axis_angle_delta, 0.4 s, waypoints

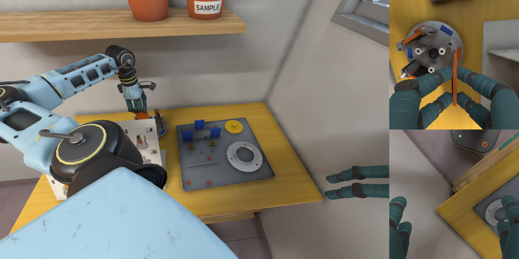R 402 -98 1161, 0 0 -100, -29 96 0, 112, tips 19 -66 131, 19 66 131, -19 66 131, -19 -66 131. L 243 585 1016, 1 -1 -100, -62 -78 0, 0, tips 19 8 130, 19 -8 131, -19 -8 130, -19 9 130. Base. Head 49 50. Camera 102 60 1466, 42 49 -77, 76 -65 0

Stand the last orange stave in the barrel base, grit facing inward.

right position: 0.0 0.0 0.0; index: 0.0 0.0 0.0; middle: 0.0 0.0 0.0
left position: 0.2 0.0 -2.1; rotation: 0.77 -0.29 -0.56 2.0; gripper: 0.0; thumb: 0.0 -1.1 -0.6; index: 0.0 1.9 -1.0; middle: 0.0 1.6 -0.9; ring: 0.0 -1.7 -0.8
head: -0.1 0.0
